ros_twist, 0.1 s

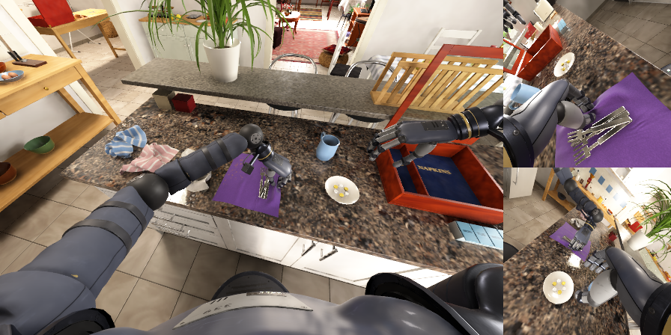R 392 -407 194, 7 19 -98, 35 91 20, 55, tips 15 11 124, 21 82 125, 4 82 125, -13 82 122, -28 84 109. L 454 -136 16, 0 0 -100, 36 93 0, 8, tips 15 -33 125, 21 -55 126, 4 -56 126, -13 -55 122, -28 -57 110. Base. Head -6 52. Camera 124 -7 545, 62 -6 -78, -10 -100 0

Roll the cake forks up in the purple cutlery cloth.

right_twist: {linear: {x: 0.000, y: 0.000, z: 0.000}, angular: {x: 0.00, y: 0.00, z: 0.00}}
right_gripper: {position: 0.055}
right_thumb: {thumb_x: 0.000, thumb_y: 0.000, thumb_z: 0.000}
right_index: {index_x: 0.000, index_y: 0.000, index_z: 0.000}
right_middle: {middle_x: 0.000, middle_y: 0.000, middle_z: 0.000}
right_ring: {ring_x: 0.000, ring_y: 0.000, ring_z: 0.000}
right_little: {little_x: 0.000, little_y: 0.000, little_z: 0.000}
left_twist: {linear: {x: 0.002, y: 0.005, z: 0.012}, angular: {x: 0.00, y: 0.00, z: 0.00}}
left_gripper: {position: 0.000}
left_thumb: {thumb_x: 0.001, thumb_y: -0.025, thumb_z: -0.006}
left_index: {index_x: 0.000, index_y: 0.018, index_z: 0.003}
left_middle: {middle_x: 0.000, middle_y: 0.019, middle_z: 0.010}
left_ring: {ring_x: 0.000, ring_y: 0.019, ring_z: 0.001}
left_little: {little_x: 0.001, little_y: 0.019, little_z: -0.010}
cmd_vel: {linear: {x: 0.000, y: 0.000}, angular: {z: 0.00}}
head: {pan: 0.00, tilt: 0.00}
